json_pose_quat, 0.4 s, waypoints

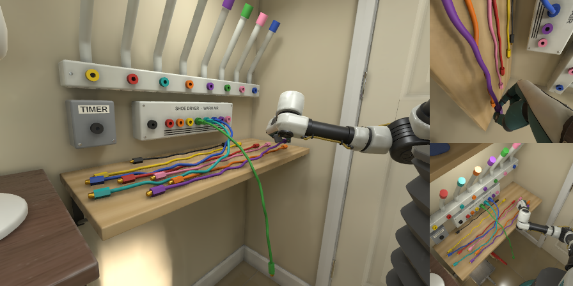R 375 -576 834, -41 -70 -58, 89 -44 -10, 5, tips 15 32 124, 16 59 126, 7 45 63, -10 42 56, -22 42 51. Base. Camera 328 265 979, 37 -91 -20, -92 -38 3
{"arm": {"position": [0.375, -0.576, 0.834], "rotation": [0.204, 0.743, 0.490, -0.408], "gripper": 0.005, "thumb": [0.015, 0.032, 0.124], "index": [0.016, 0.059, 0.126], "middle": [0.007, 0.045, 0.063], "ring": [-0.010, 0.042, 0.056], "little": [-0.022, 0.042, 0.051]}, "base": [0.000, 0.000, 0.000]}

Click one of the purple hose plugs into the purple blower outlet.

{"arm": {"position": [0.392, -0.572, 0.851], "gripper": 0.000, "thumb": [0.017, 0.050, 0.118], "index": [0.019, 0.040, 0.119], "middle": [0.007, 0.045, 0.062], "ring": [-0.010, 0.044, 0.055], "little": [-0.022, 0.042, 0.050]}}
